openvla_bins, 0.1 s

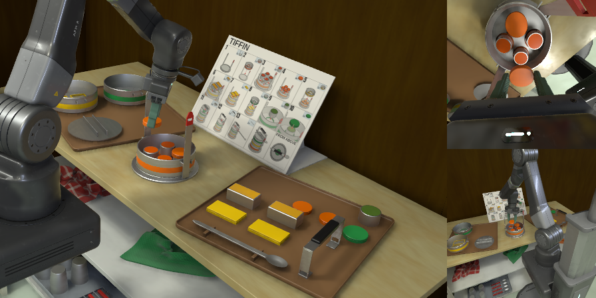R -184 -80 1549, -27 85 45, -7 45 -89, 49. Base. Camera 1552, 10 -88 -46

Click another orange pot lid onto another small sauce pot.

128 135 131 128 127 132 84 128 128 128
